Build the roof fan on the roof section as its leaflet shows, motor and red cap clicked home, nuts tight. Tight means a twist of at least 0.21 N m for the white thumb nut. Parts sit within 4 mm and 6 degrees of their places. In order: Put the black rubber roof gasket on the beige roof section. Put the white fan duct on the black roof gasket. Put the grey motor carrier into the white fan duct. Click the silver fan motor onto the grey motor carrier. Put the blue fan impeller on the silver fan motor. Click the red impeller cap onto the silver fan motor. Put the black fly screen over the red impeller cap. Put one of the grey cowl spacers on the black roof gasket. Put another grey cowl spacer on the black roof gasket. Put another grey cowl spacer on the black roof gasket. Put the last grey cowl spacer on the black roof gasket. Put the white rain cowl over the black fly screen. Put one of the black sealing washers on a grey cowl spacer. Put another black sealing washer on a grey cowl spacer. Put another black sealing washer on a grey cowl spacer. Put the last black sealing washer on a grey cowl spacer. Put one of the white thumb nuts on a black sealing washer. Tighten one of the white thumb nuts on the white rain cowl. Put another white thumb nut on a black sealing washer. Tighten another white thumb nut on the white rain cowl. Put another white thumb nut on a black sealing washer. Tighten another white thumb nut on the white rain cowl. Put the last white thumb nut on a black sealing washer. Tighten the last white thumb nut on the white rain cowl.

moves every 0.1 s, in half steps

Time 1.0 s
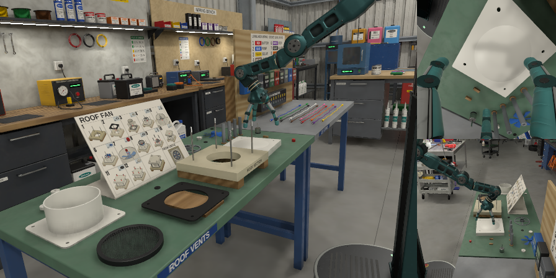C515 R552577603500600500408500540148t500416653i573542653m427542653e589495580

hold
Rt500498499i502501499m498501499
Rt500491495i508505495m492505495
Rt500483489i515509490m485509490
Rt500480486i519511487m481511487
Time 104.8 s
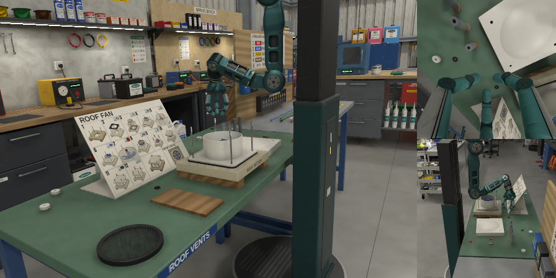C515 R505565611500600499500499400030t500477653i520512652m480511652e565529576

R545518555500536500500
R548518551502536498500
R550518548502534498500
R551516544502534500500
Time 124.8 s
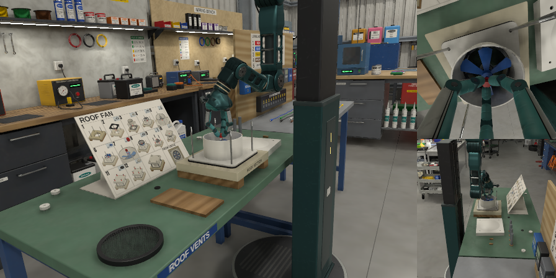C515 R506570527502600502598497520010t500488651i512507651m488507651e563529578

R502512500
R502510500
R500510500
R500512500
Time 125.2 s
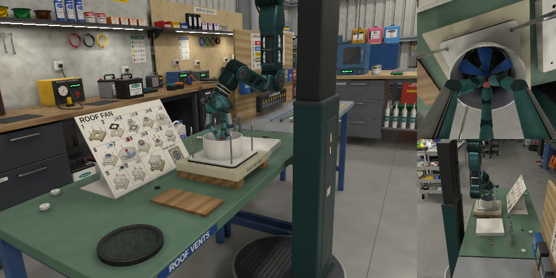C515 R506571527502600502598498520010t500488651i512507651m488507651e563529579

R500500500
hold
hold
hold
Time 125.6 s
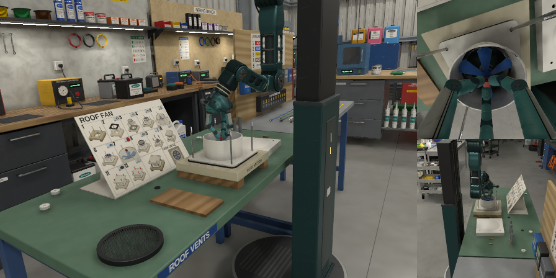C515 R506572527502600502598497520010t500488651i512507651m488507651e563529579

hold
hold
R498492500
R498486500
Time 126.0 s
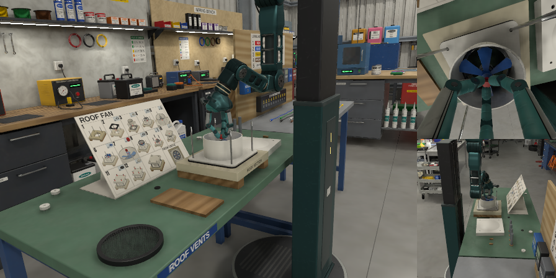C515 R506570527502600502598498520010t500488651i512507651m488507651e563529579

R498484500
R500486500
R500492500
hold
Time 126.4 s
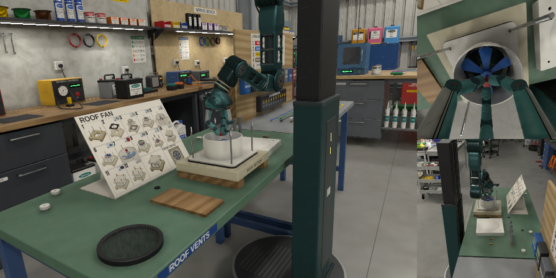C515 R506568527502600502598497520010t500488651i512507651m488507651e562529578

R500500500
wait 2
R502504500
R502508500
R502510502
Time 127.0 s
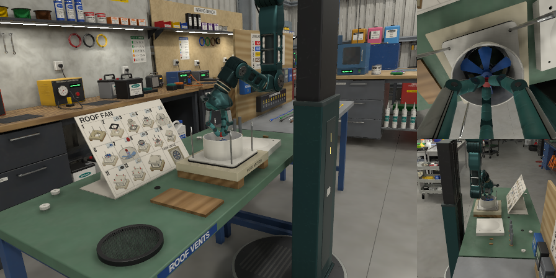C515 R506569527502600502598497520010t500488651i512507651m488507651e562529578

R502512502
R502512500
R500512500
R500512500
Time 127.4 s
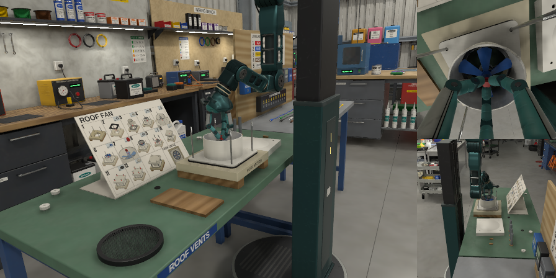C515 R506572527502600502598497520010t500488651i512507651m488507651e563529579

R500510500
R500510500
R500512500
R500514500
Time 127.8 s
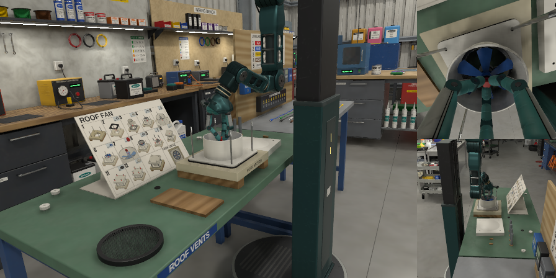C515 R506573527502600502598498520010t500488651i512507651m488507651e563529579

R498500500
Ri474487482m524486483
hold
hold
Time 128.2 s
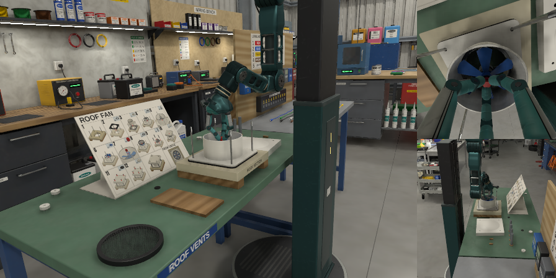C515 R506573527502600502598497520010t500488651i512507651m488507651e563529579

hold
Ri474486482
Rt500520488i476488484m522487485
R500502500t500509495i489494494m511494494
Rt500499500i499500500m500500501
Rt500499500i501500500m499500500
Rt500499500i501501500m499501500
Rt500499499i501501499m498501499
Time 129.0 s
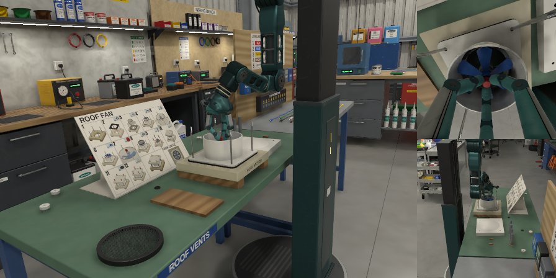C515 R506573527502600502598498520014t500485652i514508652m487508651e563529579

Rt500497500i503502500m497502500
Rt500492500i506504500m493504500
Rt500492501i507504501m493504501
Ri504502501m496502501
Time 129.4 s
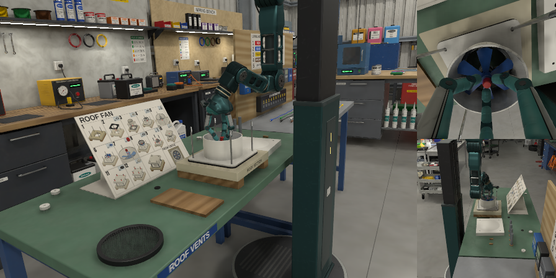C515 R506573527502600502598497520026t500479652i519511652m481511651e563529579

hold
Rm500500501
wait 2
R500480500
R500460500t500497500i503502500m497501500
